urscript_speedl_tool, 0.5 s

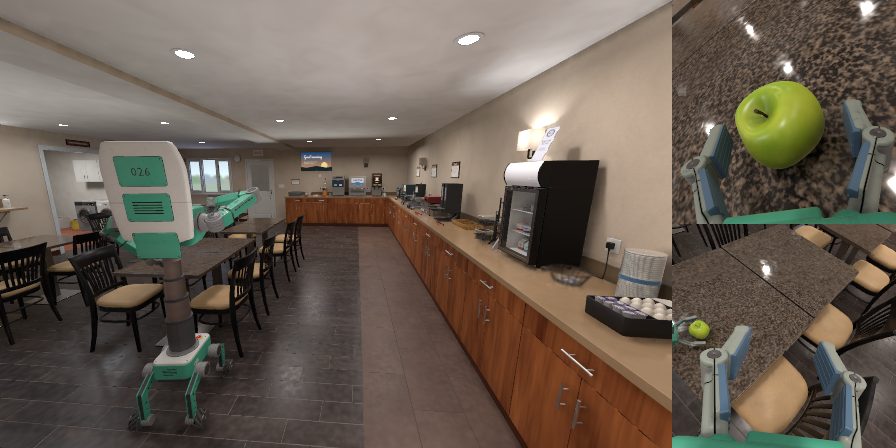R -1028 320 2064, -43 52 74, 87 2 49, 60. L -1401 758 2116, 28 45 85, 87 26 -43, 96. Base. Camera 1556, 0 19 98, 100 0 0

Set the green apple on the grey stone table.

speedl(in_tool([0.000, 0.000, 0.000, 0.00, 0.00, 0.00]), a=5) # right
rq_move(123) # right
speedl(in_tool([0.054, -0.019, -0.166, -0.04, -0.26, -0.18]), a=5) # left
rq_move(45) # left
set_base([0.000, 0.000, 0.000])
